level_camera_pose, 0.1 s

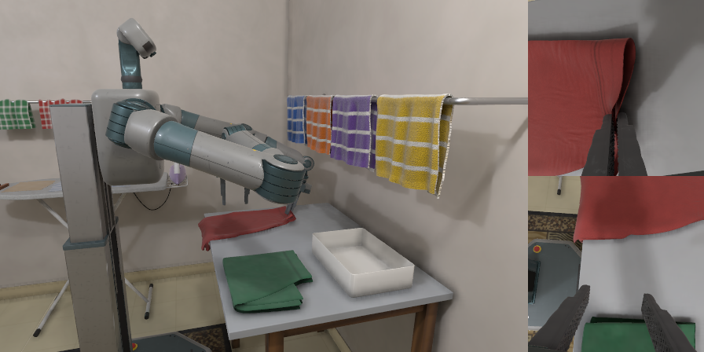R -106 369 1122, -5 94 34, 99 0 16, 69. L 122 563 1518, -32 94 -13, 87 35 34, 6. Base. Camera 1392, 0 24 97, 100 0 0
R473592531495594534599500516069 L530641629468594487587535534006 B500500500

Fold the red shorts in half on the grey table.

L531641630468594487587535535000
